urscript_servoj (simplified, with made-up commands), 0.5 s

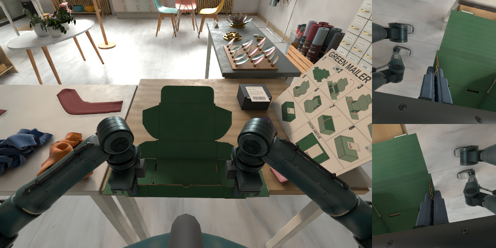R joints 32 30 -45 118 50 -115 149, 358 -143 45, -5 0 -100, -100 1 5, 2. L joints 32 30 -45 117 50 -115 148, 362 145 47, -4 0 -100, 100 -2 -4, 2. Torso joints 415. Base. Head 0 43. Camera 112 0 528, 73 0 -68, 0 -100 0
right: servoj([0.5534, 0.5257, -0.7844, 2.0553, 0.8706, -2.0125, 2.6092])
right: rq_move(249)
left: servoj([0.5655, 0.5289, -0.7837, 2.0450, 0.8802, -2.0082, 2.5766])
left: rq_move(249)
set_torso([0.415])
set_base([0.000, 0.000, 0.0000])
set_head([-0.0004, 0.7521])

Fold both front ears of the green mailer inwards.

right: servoj([0.9539, 0.4487, -1.1918, 1.3545, 1.5796, -2.0150, 2.4951])
right: rq_move(255)
left: servoj([0.9675, 0.4625, -1.1927, 1.3602, 1.5983, -2.0125, 2.4875])
left: rq_move(255)
